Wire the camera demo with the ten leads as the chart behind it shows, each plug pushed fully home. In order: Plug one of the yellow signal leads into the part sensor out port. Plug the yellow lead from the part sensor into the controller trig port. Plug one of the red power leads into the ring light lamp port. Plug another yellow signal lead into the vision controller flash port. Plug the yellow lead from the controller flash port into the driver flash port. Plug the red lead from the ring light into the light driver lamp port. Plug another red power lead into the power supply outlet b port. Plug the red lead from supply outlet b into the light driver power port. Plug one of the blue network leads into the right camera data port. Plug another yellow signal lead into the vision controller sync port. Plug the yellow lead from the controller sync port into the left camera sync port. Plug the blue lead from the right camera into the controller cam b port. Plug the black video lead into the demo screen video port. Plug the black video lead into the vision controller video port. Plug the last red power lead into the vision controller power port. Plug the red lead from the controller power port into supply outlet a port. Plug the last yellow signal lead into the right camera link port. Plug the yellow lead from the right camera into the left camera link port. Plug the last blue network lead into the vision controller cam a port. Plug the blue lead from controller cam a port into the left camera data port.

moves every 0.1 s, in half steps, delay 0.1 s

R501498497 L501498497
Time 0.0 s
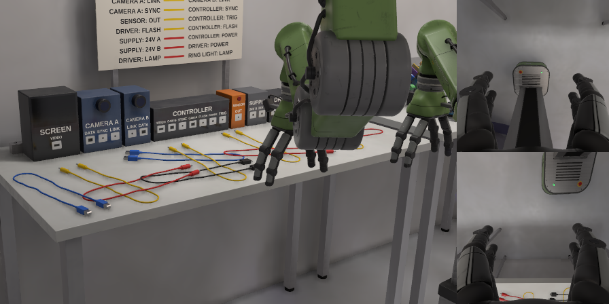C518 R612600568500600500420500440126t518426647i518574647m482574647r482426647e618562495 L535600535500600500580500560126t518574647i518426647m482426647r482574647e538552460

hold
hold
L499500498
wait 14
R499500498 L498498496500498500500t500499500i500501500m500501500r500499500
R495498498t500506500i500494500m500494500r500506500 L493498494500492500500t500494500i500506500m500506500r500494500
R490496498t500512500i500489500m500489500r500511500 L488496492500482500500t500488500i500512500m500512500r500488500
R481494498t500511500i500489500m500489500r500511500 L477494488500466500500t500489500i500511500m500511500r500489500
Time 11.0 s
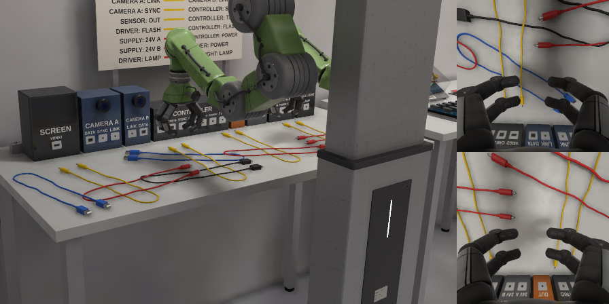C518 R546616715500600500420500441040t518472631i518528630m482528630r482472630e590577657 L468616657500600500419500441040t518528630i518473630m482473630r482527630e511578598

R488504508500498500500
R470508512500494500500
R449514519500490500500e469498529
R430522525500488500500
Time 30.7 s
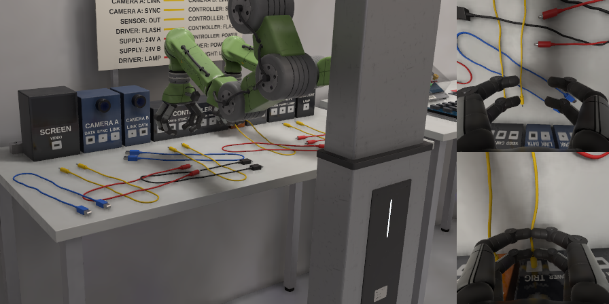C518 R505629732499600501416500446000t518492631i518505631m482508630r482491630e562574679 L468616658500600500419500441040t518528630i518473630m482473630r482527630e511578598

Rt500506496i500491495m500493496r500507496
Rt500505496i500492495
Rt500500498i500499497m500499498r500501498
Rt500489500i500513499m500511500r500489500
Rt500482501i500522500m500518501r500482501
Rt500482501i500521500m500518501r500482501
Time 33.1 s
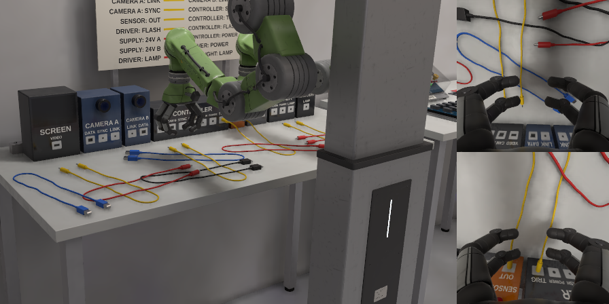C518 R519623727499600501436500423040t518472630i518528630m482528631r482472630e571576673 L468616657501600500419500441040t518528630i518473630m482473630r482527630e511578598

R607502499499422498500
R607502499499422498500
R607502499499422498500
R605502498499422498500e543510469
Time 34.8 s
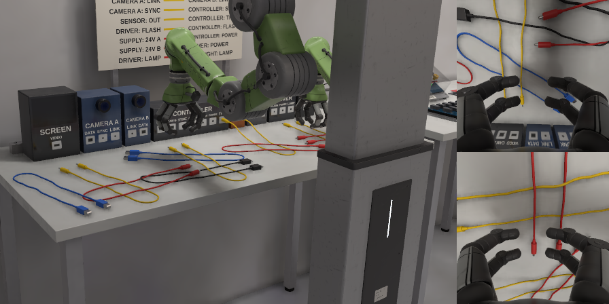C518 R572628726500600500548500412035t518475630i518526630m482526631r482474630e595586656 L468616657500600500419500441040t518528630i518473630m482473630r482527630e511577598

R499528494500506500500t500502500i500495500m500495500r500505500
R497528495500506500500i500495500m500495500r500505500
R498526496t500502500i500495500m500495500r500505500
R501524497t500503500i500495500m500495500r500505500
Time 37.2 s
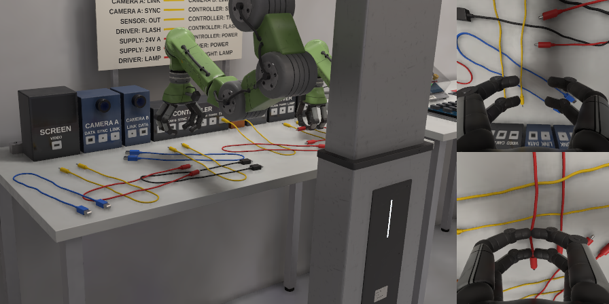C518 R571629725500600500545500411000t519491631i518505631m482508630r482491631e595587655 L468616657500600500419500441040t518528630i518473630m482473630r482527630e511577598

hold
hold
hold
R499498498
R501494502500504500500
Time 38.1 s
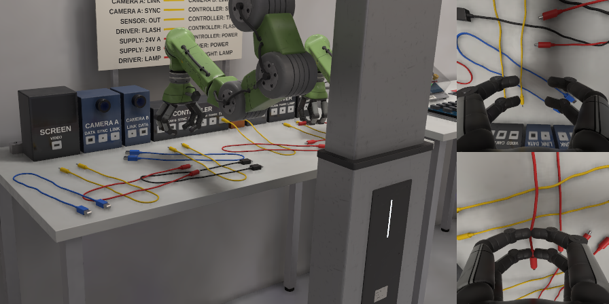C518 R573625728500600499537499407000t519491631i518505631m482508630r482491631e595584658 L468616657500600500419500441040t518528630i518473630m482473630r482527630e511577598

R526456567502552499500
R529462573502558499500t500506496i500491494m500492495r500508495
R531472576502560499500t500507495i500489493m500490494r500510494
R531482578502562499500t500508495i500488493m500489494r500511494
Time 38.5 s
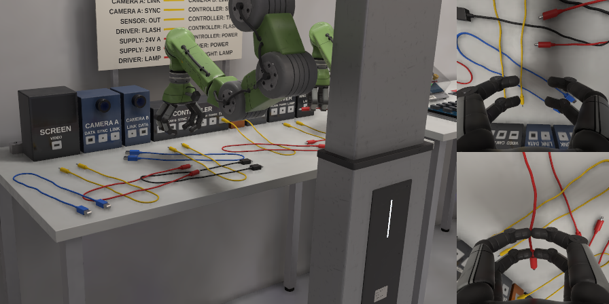C518 R578617742500600499499499400000t519491631i518505631m482508630r482491631e593576670 L468616657500600500419500441040t518528630i518473630m482473630r482527630e511577598

R530494581502564499500t500509494i500487491m500488492r500512492
R527506582502564499500t500510494i500485490m500487492r500514492
R526518581502562499500t500511493i500484489m500485491r500515491
R523528575504558498500
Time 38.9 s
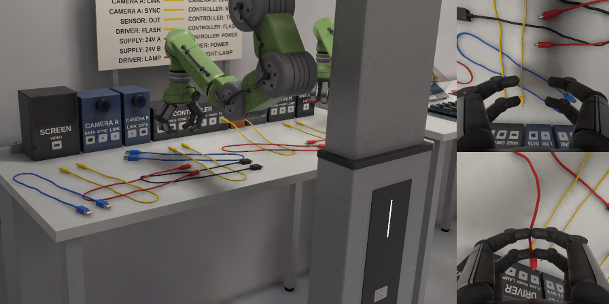C518 R584615760500600498453498412000t519491631i518505631m482508630r482491630e594569686 L468616657500600500419500441040t518528630i518473630m482473630r482527630e511577598

R520536572504554500500
R512540565504546500500
R503538554504532500500
R494532540504518500500
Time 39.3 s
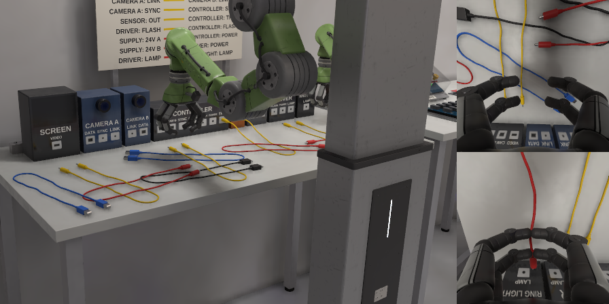C518 R589623777499600498422498438000t519492631i518505631m482507630r482491630e595566701 L468616658500600500419500441040t518528630i518473630m482473630r482527630e511577598

R488522527
R485514516
R488506508504500500500
R495502503t500509494i500486491m500488493r500513492
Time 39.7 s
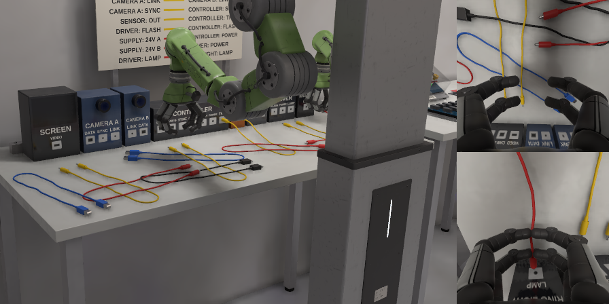C518 R587629784499600499417499444000t519492631i518505631m482507630r482491630e594565707 L468616658500600500419500441040t518528630i518473630m482473630r482527630e511577598

Rt500506496i500490494m500492495r500509495
Rt500505497i500492496m500494497r500507497
R499498498i500492495r500507496
hold
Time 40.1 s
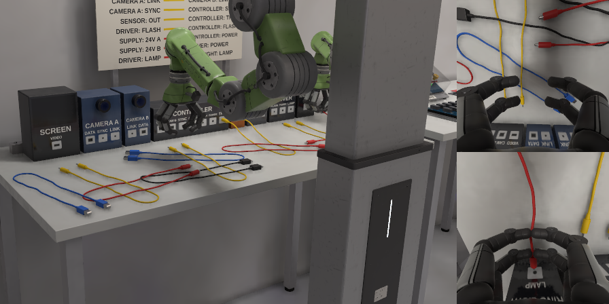C518 R586629785499600500417500445000t518491631i518505631m482508630r482491631e593565707 L468616658500600500419500441040t518528630i518473630m482473630r482527630e511577598

Rm500493496
hold
hold
R499496498
R496496500
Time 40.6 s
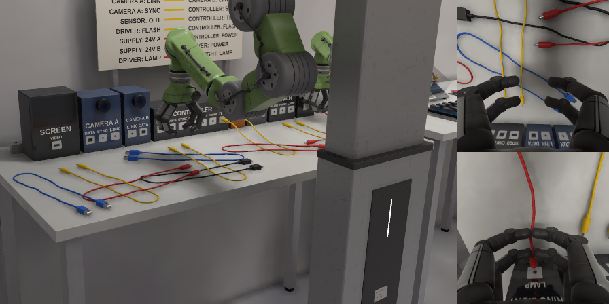C518 R586629785499600501417500445000t519491631i518505631m482508630r482491631e593565707 L468616658500600500419500441040t518528630i518473630m482473630r482527630e511577598

R494496501
R495496503
R494496505
R494498507
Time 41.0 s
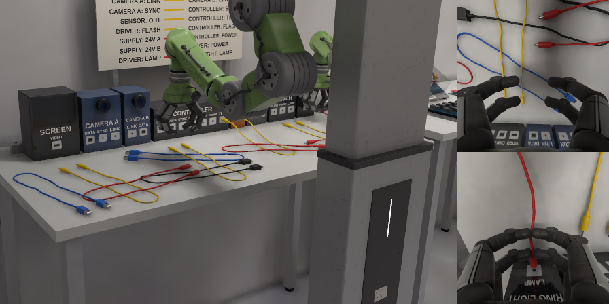C518 R585629786499600501417500445000t519491631i518505631m482508630r482491631e593565708 L468616658500600500419500441040t518528630i518473630m482473630r482527630e511577598

R493502508t500506496i500491494r500508495
R491500509t500507495i500489493m500491494r500510494
R489496509503500501500t500508495i500488492m500489494r500511493
R488494512t500509494i500486491m500488493r500513492
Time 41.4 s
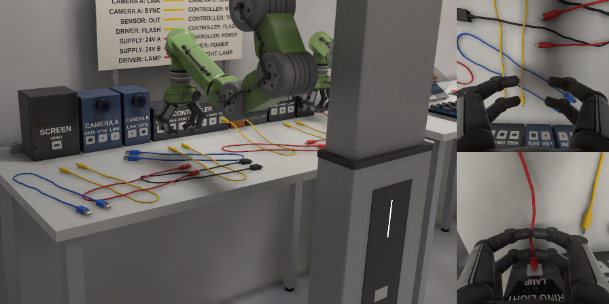C518 R585630787499600500417500445000t519491631i518505631m482508630r482491631e592563710 L468616657500600500419500441040t518528630i518473630m482473630r482527630e511577598

R487492515t500510493i500485490m500487492r500514491
R487490515t500511493i500484489m500485491r500516491
hold
R493494508
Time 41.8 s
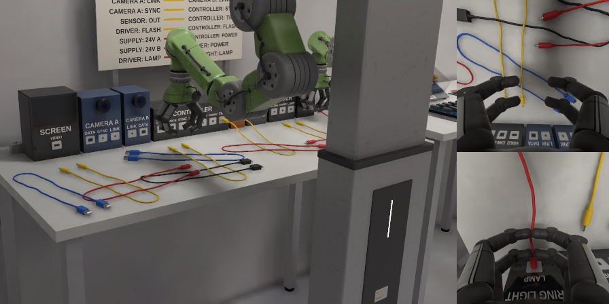C518 R584629788499600501417500444000t518492631i518505631m482508630r482491630e592563711 L468616657500600500419500441040t518528630i518473630m482473630r482527630e511577598

R495496503
R497498499
R500500496r500515490
hold
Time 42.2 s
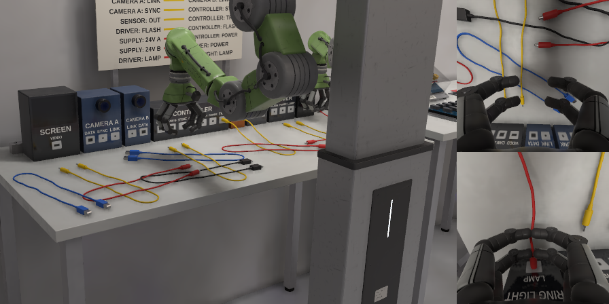C518 R584629788499600501417500444000t518492631i518505631m482508630r482491630e592563710 L468616657500600500419500441040t518528630i518473630m482473630r482527630e511577598

hold
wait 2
Rt500508494i500487491m500488492r500512492
Rt500497498i500501497m500501498r500500497
Rt500485500i500517500m500515501r500486500
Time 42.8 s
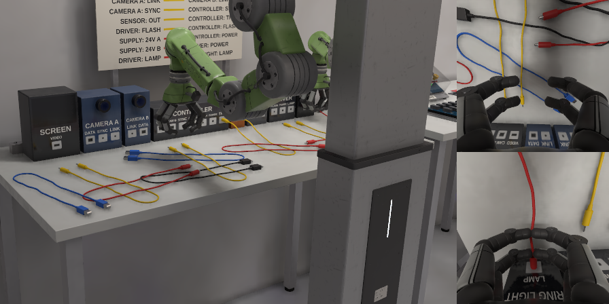C518 R584629788499600501417500445000t518492631i518505631m482508630r482491630e592564710 L468616658500600500419500441040t518528630i518473630m482473630r482527630e511577598

Rt500481501i500523500m500520501r500481500
Rt500484502i500521501m500519501r500482501
Ri500511500m500510500r500491501
Rt500498500m500503500
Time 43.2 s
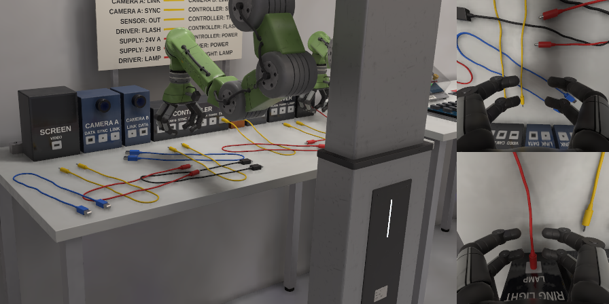C518 R584630788499600501417500445035t518474631i518524631m482525631r482475630e592564710 L468616658500600500419500441040t518528630i518473630m482473630r482527630e511577598

hold
Rt500501499
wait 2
R500498496
R502498495
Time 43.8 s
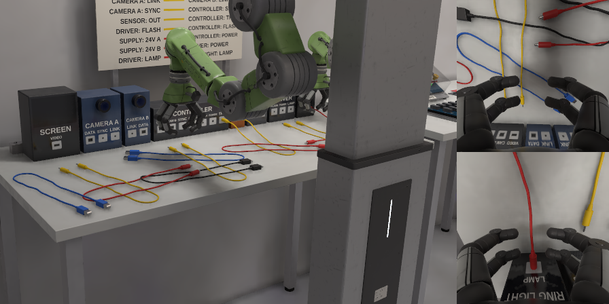C518 R584630788499600501417500445041t519472631i518528630m482528631r482472631e592564710 L468616658500600500419500441040t518528630i518473630m482473630r482527630e511577598

R502496495
R503492492
R505486491
R505480487
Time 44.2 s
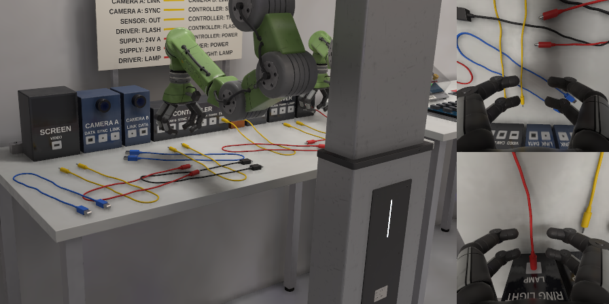C518 R584629787499600501417500445041t519472631i518528630m482528631r482472631e592564709 L468616658500600500419500441040t518528630i518473630m482473630r482527630e511577598

R505474478499500498500
R496474462497502499500
R481480445497504499500
R466490432497506499500
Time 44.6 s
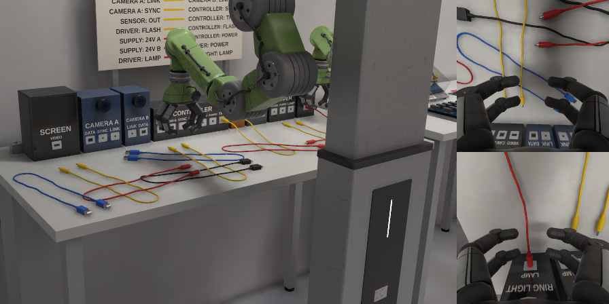C518 R584624781499600501416500446041t519472631i518528630m482528631r482472631e593565705 L468616658500600500419500441040t518528630i518473630m482473630r482527630e511577598

R453498422497508499500
R452506423
R459514435498504501500
R472516453498504501500
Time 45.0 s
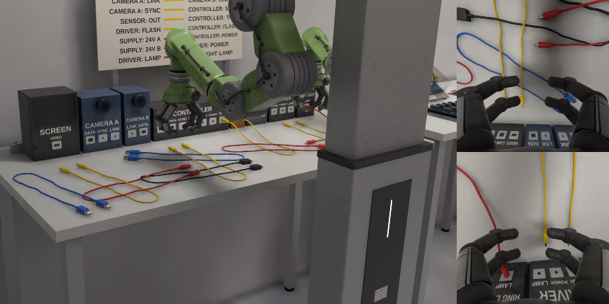C518 R575624765500600501414501449041t519472631i518528630m482528631r482472631e590569691 L468616657500600500419500441040t518528630i518473630m482473630r482527630e511577598

R482514471
R492508486
R497502495
hold
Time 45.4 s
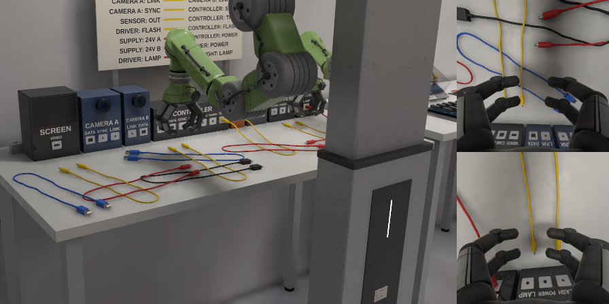C518 R572627760500600500413500450041t519472631i518528630m482528631r482472631e589572685 L468616658500600500419500441040t518528630i518473630m482473630r482527630e511577598

hold
R501504497500498500500t500505500i500495500m500495500r500505500
R501512497500496500500
R501520497500494500500t500504500i500495500m500495500r500505500
R502524499500492500500t500502500i500495500m500495500r500505500
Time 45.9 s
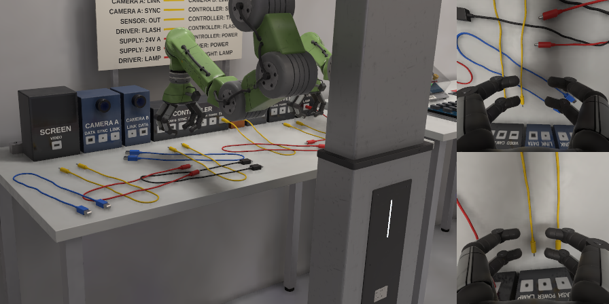C518 R572628760500600500414500449034t519476631i518525630m482525631r482475631e589572685 L468616657500600500419500441040t518528630i518473630m482473630r482527630e511577598

R502526499500492500500t500502500i500495500m500495500r500505500
R501526497500494500500t500502500i500495500m500495500r500505500
R501524497t500503500i500495500m500495500r500505500
R501522497t500504500i500495500m500495500r500505500
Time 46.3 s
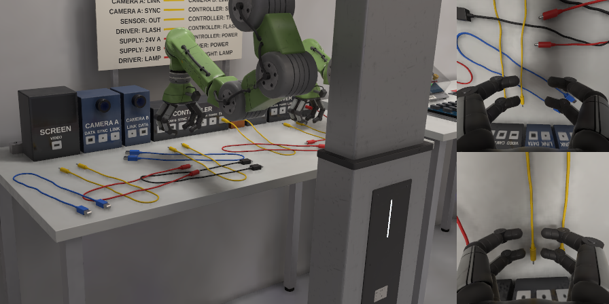C518 R572634760500600499417500445025t519478631i518519630m482519631r482481631e589575685 L468616658500600500419500441040t518528630i518473630m482473630r482527630e511577598

R501516497t500504500i500495500m500495500r500505500
R501510497t500504500i500495500m500495500r500505500
Rt500504500i500495500m500495500r500505500
Rt500504500i500495500m500495500r500505500
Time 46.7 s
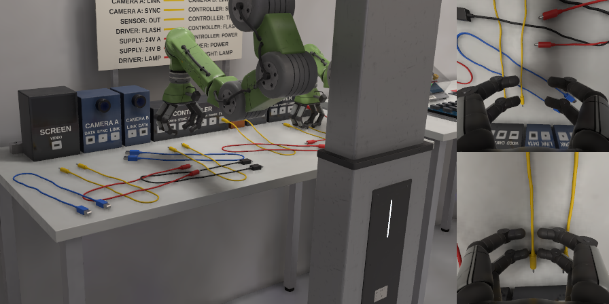C518 R572638760500600499417500444015t518483631i518513630m482513631r482487631e589576685 L468616658500600500419500441040t518528630i518473630m482473630r482527630e511577598

Rt500504500i500495500m500495500r500505500
Rt500504500i500495500m500501500r500501500
Rt500505500i500495500m500501500
Rt500505500i500495500r500499500
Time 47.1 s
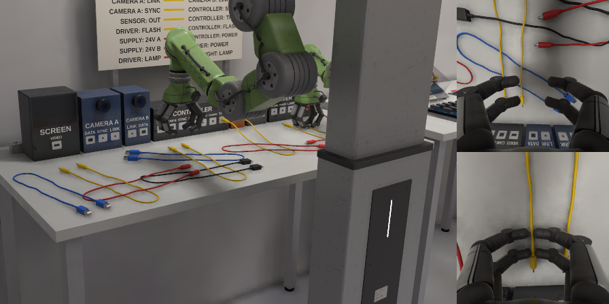C518 R572638760500600500417500444004t519488631i518508631m482510631r482490631e589576685 L468616657500600500419500441040t518528630i518473630m482473630r482527630e511577598

Rt500505500i500495500
Rt500505500i500494500
Rt500502498i500496497m500497498r500504498
Rt500506495i500490493m500490495r500510495
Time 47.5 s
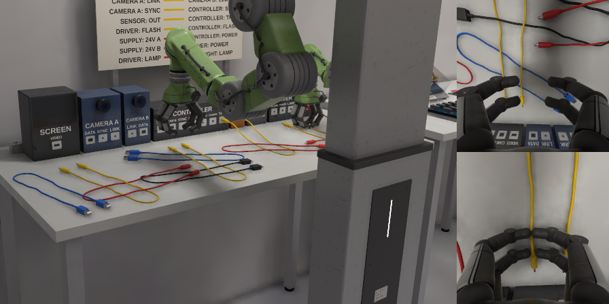C518 R572638760500600500417500444000t519491632i518506632m482511631r482489631e589576685 L468616657500600500419500441040t518528630i518473630m482473630r482527630e511577598

Rt500510492i500485489m500485491r500515491
Rt500512492i500484488m500485491r500515490
R499494498t500511493i500484489r500515491
R499484498m500487492
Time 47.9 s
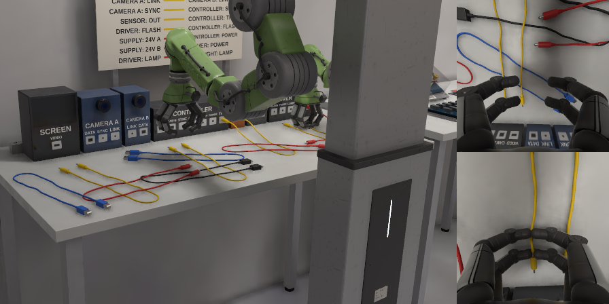C518 R572638760500600500417500444000t519492630i518504630m482508629r482491629e589576685 L468616658500600500419500441040t518528630i518473630m482473630r482527630e511577598

R499468498t500507495i500488493m500491495r500510495
R501456497t500505497i500492496m500495498r500506497
R501458497
R501468497i500491495m500493497r500507496
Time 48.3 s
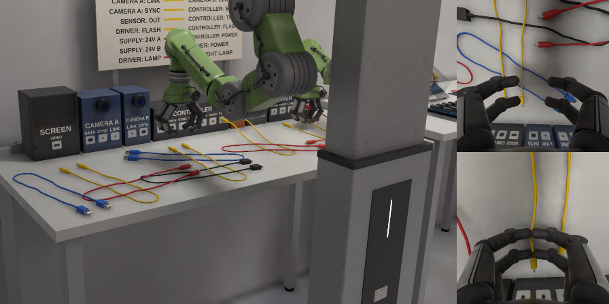C518 R572632760500600500417500444000t519491631i518505631m482508630r482491630e589574685 L468616658500600500419500441040t518528630i518473630m482473630r482527630e511577598

R501480497i500492495m500494497r500507497
hold
hold
Rr500507496
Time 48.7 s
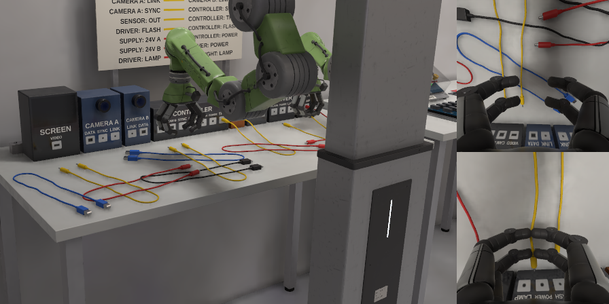C518 R572628760500600500417500444000t519491631i518505631m482508630r482491630e589572685 L468616657500600500419500441040t518528630i518473630m482473630r482527630e511577598

hold
R499496498
R493490494
R486482489
R470468478
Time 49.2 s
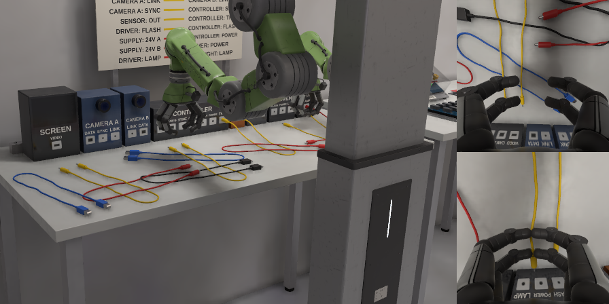C518 R571627760500600500417500444000t519491631i518505631m482508630r482491630e589572685 L468616658500600500419500441040t518528630i518473630m482473630r482527630e511577598

R457454469
R442448460t500506496i500491495m500493496r500508496
R433450454t500507496i500489494m500491495r500509495
R428456449t500508495i500488492m500490494r500511494
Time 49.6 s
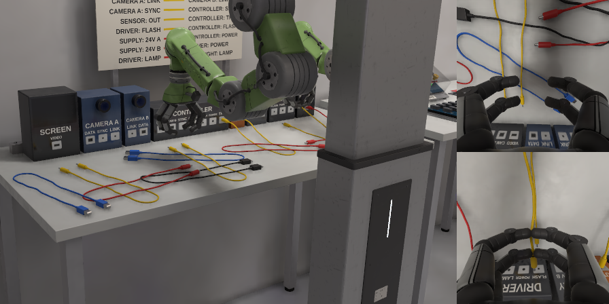C518 R561617753500600500417500444000t519491631i518505631m482508630r482491630e587568681 L468616657500600500419500441040t518528630i518473630m482473630r482527630e511577598

R424462449t500509494i500486491m500488493r500512493
R421472448t500510494i500485490m500487492r500514492e475494485
R420478445t500511493i500484489m500485491r500515491e474500486
R420486445e472498487
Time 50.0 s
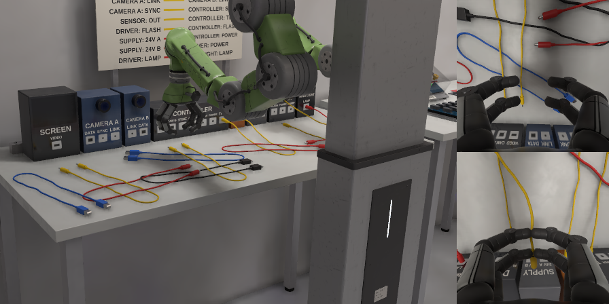C518 R544610742500600500417501444000t519492631i518504631m482508630r482492630e582564677 L468616657500600500419500441040t518528630i518473630m482473630r482527630e511578598

R418492445e471498489
R417502444t500508495i500488493m500490494r500511494e469502490
R418508445t500509494i500486491m500488493r500512493e468502488
R420514446t500506497i500491495m500493496r500508496
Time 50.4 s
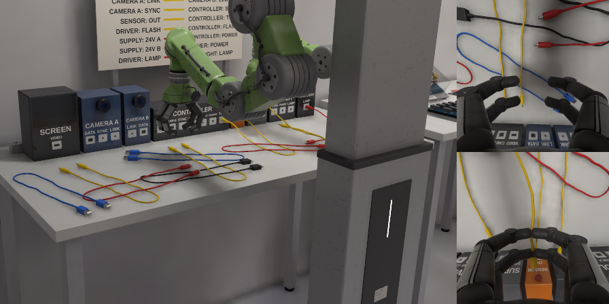C518 R526609730501600500417501444000t519492631i518505631m482508630r482492630e575564674 L468616657500600500419500441040t518528630i518473630m482473630r482527630e511578598

R422522445t500507496i500489494m500491495r500509495
R424530449t500506496i500490494m500492496r500508496
R426538450t500508495i500489493m500491495r500510495
R431542455t500509494i500487491m500489493r500511493
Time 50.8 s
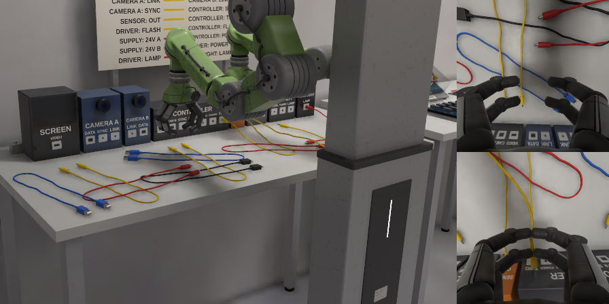C518 R508615719501600500417501444000t519492632i518505631m482508631r482492631e568565671 L468616657500600500419500441040t518528630i518473630m482473630r482527630e511578598

R436546461t500510493i500486490m500488492r500513492
R450546477t500511493i500484489m500486491r500514491
R463540495502500504500t500511492i500483488m500485490r500515490
R475528512
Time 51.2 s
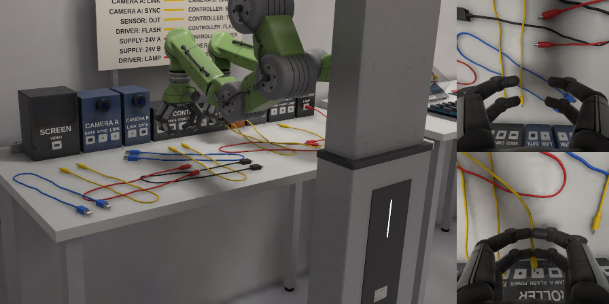C518 R495625712501600499417501444000t519492631i518505631m482508630r482492630e560568670 L468616657500600500419500441040t518528630i518473630m482473630r482527630e511578598

R484516518t500511492
R494508516
R498504510
Rt500508494i500487492m500489493r500511493
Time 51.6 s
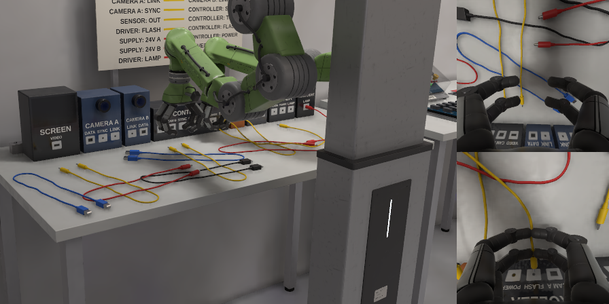C518 R492629715500600500417500444000t519492631i518504631m482508630r482492630e557568673 L468616657500600500419500441040t518528630i518473630m482473630r482527630e511578598

Rt500506496i500491495m500493496r500507496
R502496499503500501500
hold
hold
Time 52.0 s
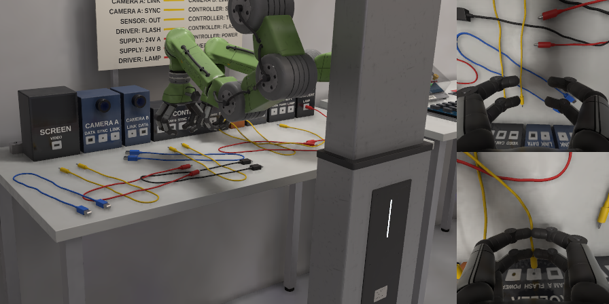C518 R492629715500600501417500444000t519492632i518505631m482508631r482492631e557569673 L468616657500600500419500441040t518528630i518473630m482473630r482527630e511578598

R502500499
hold
hold
R501498502
